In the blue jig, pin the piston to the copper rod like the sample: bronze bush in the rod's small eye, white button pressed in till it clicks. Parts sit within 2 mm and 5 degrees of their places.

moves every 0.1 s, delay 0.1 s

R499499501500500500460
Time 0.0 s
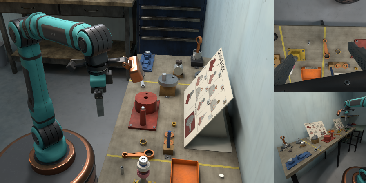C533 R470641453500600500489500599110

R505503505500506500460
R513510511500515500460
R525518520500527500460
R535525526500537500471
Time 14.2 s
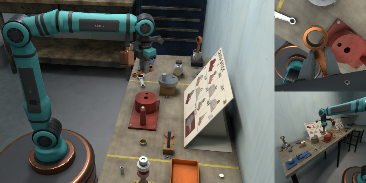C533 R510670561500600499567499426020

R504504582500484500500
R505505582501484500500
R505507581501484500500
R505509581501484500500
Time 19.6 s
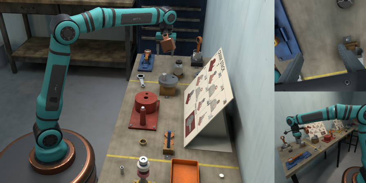C533 R543685631500600500599500485072

R537498457
R528498467
R516498480
hold
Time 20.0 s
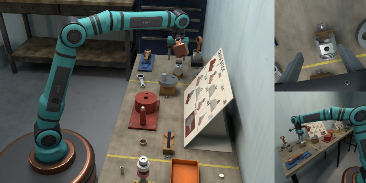C533 R557684616500600500599500485072

hold
hold
hold
R500510500
R500520500
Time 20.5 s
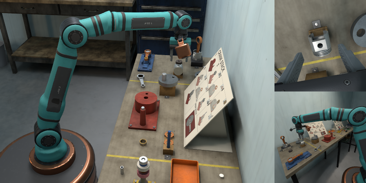C533 R559684614501600499599499485072

R500528500
R499530500
R499527499
R499524499
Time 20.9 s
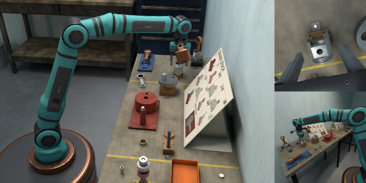C533 R559692614500600499599499485072

R499515499
hold
hold
hold
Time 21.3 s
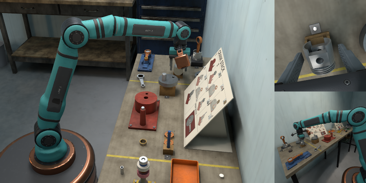C533 R559699614500600499599499485072

R499499499501500500470
hold
hold
hold
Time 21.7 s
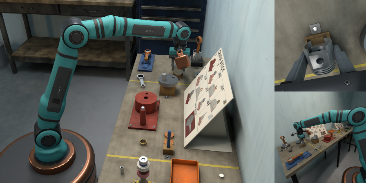C533 R559699614500600500599500485052

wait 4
R499499500
hold
hold
R499484500
R497470501
R484459507
R469460514
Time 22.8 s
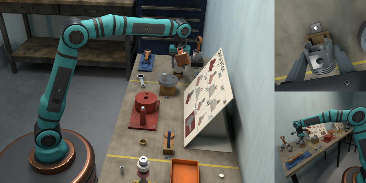C533 R558694614500600500599500485052

R450471523
R436483529499499500500
R427493533
R424497534
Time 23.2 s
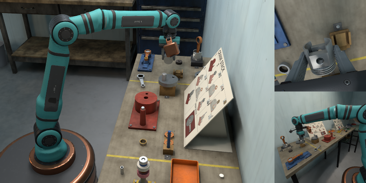C533 R542685622501600499599499485052

R427501533
R433506530
R450515522
R469522513500499501500
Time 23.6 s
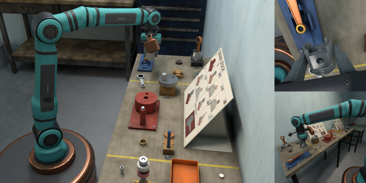C533 R518686634501600499599499486052

R486519505
hold
hold
hold
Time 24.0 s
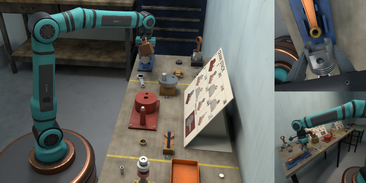C533 R513692636500600499599500486052

R499498499
hold
R499501500
R500508501501501499500
R500512503
R500512504
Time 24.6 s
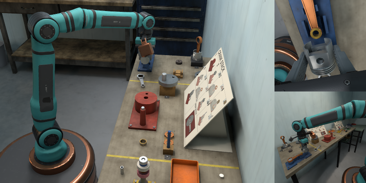C533 R513694636501600499599499486052

R500510505
R500507505
R500506505
R500505505
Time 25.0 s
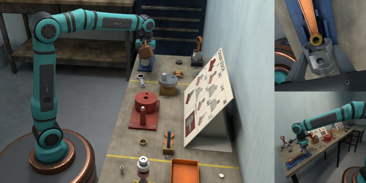C533 R513698638501600500599499485052

R500503505
R500501505
R500499507
R500499509
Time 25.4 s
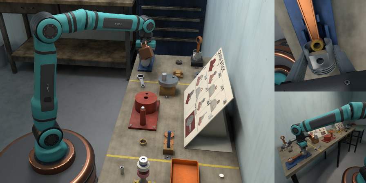C533 R513699640501600500599499486052

R501499510
R501499510
R501499509
R500498507
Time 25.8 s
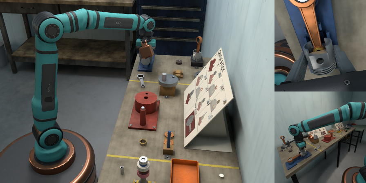C533 R514699644501600500599499486052

R500498505
hold
hold
hold
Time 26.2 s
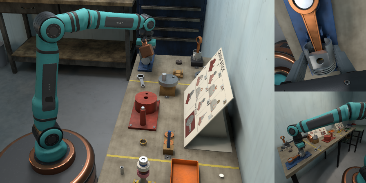C533 R514699646501600499599499485052

R499499500501500500517
hold
hold
hold
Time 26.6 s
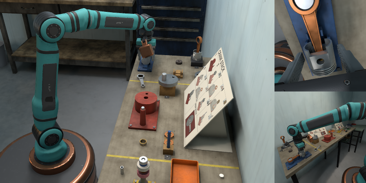C533 R514699646501600500599499485068

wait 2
R499484499
R499470498
R499455495
R498450489
